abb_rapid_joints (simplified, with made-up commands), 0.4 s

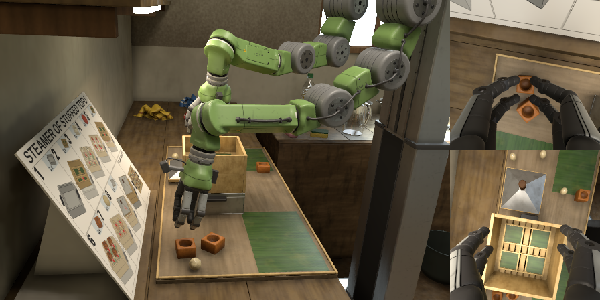R joints -33 19 54 31 109 140 -37, 546 22 1022, 7 -28 -96, -98 -19 -1, 118, tips 18 -67 146, 18 67 147, -18 67 147, -18 -67 146. L joints 14 16 31 46 149 94 -123, 628 350 884, 23 11 -97, 16 -98 -7, 16, tips 18 16 146, 18 -16 146, -18 -16 147, -18 16 146. Torso joints 812. Base. Camera 643 1201 1369, -11 -93 -34, -99 11 4
T_ROB_R: MoveAbsJ [-33.0,19.2,53.8,31.2,108.8,140.3,-37.2], v10, fine, tool0;
T_ROB_R: g_MoveTo 118.0;
T_ROB_R: Set_thumb [18.4,-67.2,146.5];
T_ROB_R: Set_index [18.4,66.8,146.8];
T_ROB_R: Set_middle [-18.4,66.6,146.7];
T_ROB_R: Set_ring [-18.4,-67.0,146.4];
T_ROB_L: MoveAbsJ [14.2,16.2,30.6,46.5,148.9,93.6,-123.1], v10, fine, tool0;
T_ROB_L: g_MoveTo 15.8;
T_ROB_L: Set_thumb [18.3,15.5,146.3];
T_ROB_L: Set_index [18.4,-16.3,146.4];
T_ROB_L: Set_middle [-18.4,-16.2,146.5];
T_ROB_L: Set_ring [-18.4,15.9,146.5];
Set_torso [811.7];
Set_base [0.0,0.0,0.0];

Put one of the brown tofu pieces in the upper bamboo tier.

T_ROB_R: MoveAbsJ [-24.7,2.0,65.1,40.0,113.4,132.4,-57.4], v300, fine, tool0;
T_ROB_R: g_MoveTo 118.2;
T_ROB_R: Set_thumb [18.4,-66.6,146.1];
T_ROB_R: Set_index [18.4,67.1,146.7];
T_ROB_R: Set_middle [-18.4,66.7,146.4];
T_ROB_R: Set_ring [-18.4,-67.3,146.3];
T_ROB_L: MoveAbsJ [11.8,21.0,26.0,42.3,149.8,88.4,-121.0], v80, fine, tool0;
T_ROB_L: g_MoveTo 0.0;
T_ROB_L: Set_thumb [18.4,2.2,140.8];
T_ROB_L: Set_index [18.4,2.9,138.6];
T_ROB_L: Set_middle [-18.4,3.5,138.7];
T_ROB_L: Set_ring [-18.4,-3.8,138.7];
